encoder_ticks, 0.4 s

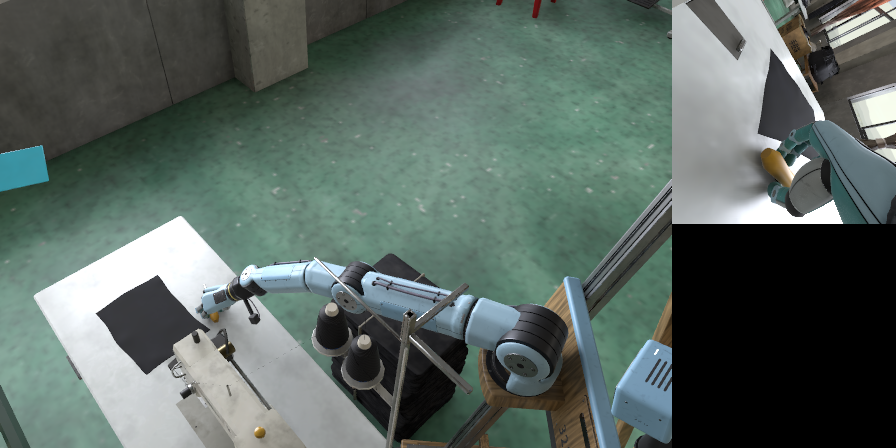R joints 27 99 4 28 67 21 -121, 1013 -386 17, 29 -32 -90, 88 46 12, 28, tips 15 26 123, 24 69 125, 6 69 125, -10 43 56, -22 42 51. Torso joints 792. Camera 538 601 1556, 6 -67 -74, -100 -8 0
2353,3172,2088,2363,2813,2283,671,28,15,26,123,24,69,125,6,69,125,-10,43,56,-22,42,51,792

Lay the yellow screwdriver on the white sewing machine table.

2388,3050,2172,2542,2843,2232,553,43,15,18,125,24,76,125,6,76,125,-10,39,62,-21,39,58,792
